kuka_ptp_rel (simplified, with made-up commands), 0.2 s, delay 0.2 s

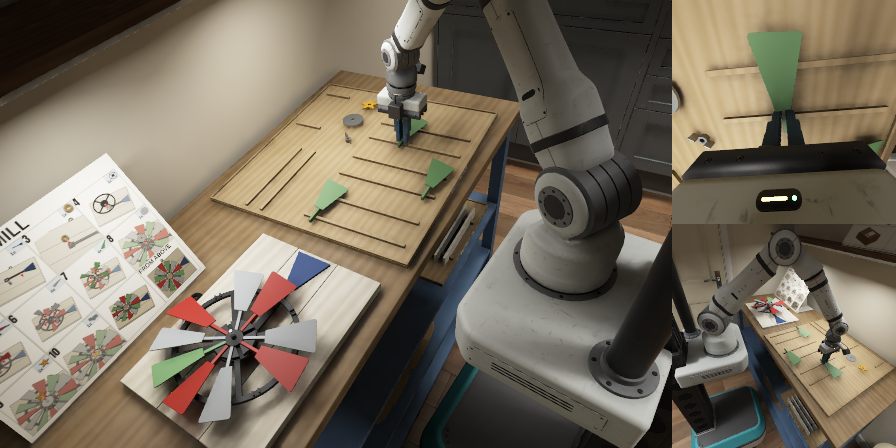R joints 26 38 104 1 38 -124, 538 -234 34, 0 0 -100, -99 -14 0, 8. Torso joints 512. Base. Camera -30 615 744, 51 -50 -70, -78 -61 -13

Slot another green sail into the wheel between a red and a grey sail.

PTP_REL {A1 0.00, A2 -0.50, A3 -0.04, A4 -0.01, A5 0.53, A6 0.01}
GRIP(0.0)
